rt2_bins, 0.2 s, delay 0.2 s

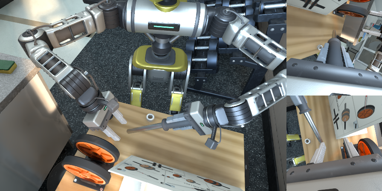R 475 -111 211, 8 49 -87, 99 -17 -1, 52. L 421 64 191, -11 -76 -64, -14 -62 77, 32. Base. Camera 773 -6 763, -63 -6 -78, -11 99 1

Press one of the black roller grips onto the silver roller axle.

0 134 108 133 98 133 126 134 128 138 112 99 133 129 204 128 128 128
